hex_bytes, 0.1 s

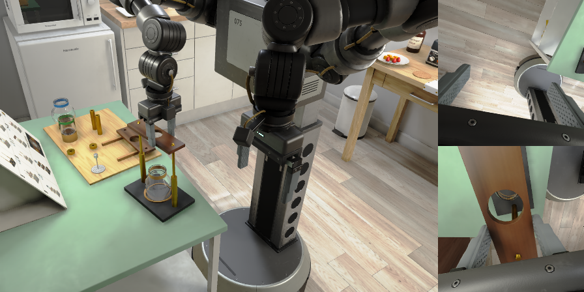R -134 576 866, 0 100 0, 69 0 72, 57. L 104 440 537, 0 100 0, -61 0 79, 110. Base. Camera 820, 3 57 82, 100 -5 0

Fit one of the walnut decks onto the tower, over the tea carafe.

7FA7FA8B8800800800914800800800800800800000800800800
